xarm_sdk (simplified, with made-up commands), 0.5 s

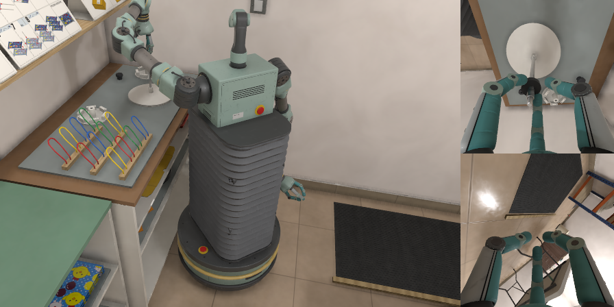R -90 -396 356, -62 -54 -57, -38 -43 82, 22, tips 0 -19 146, 16 10 147, -16 10 147. L 591 179 1027, 4 -2 -100, 24 97 -1, 34, tips 0 23 147, 26 -13 148, -20 -11 151. Base. Camera -1172 782 1781, 67 -43 -60, -51 -86 5
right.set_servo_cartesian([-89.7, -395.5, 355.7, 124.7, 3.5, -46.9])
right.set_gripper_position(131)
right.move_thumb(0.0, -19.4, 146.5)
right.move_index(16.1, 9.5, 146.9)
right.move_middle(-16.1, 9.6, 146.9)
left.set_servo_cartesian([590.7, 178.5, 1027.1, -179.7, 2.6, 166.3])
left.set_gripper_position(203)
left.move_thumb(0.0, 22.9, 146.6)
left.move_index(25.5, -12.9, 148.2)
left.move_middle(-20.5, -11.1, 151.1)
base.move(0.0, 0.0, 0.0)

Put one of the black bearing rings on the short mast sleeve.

right.set_servo_cartesian([-89.7, -395.6, 355.6, 124.7, 3.5, -46.9])
right.set_gripper_position(133)
right.move_thumb(0.0, -19.3, 146.4)
right.move_index(16.8, 9.6, 146.8)
right.move_middle(-16.9, 9.7, 146.8)
left.set_servo_cartesian([591.0, 180.6, 1005.3, -162.9, 0.9, 166.6])
left.set_gripper_position(115)
left.move_thumb(0.0, 22.8, 146.6)
left.move_index(21.7, -11.5, 147.6)
left.move_middle(-17.1, -11.4, 149.8)
base.move(0.0, 0.1, 0.0)
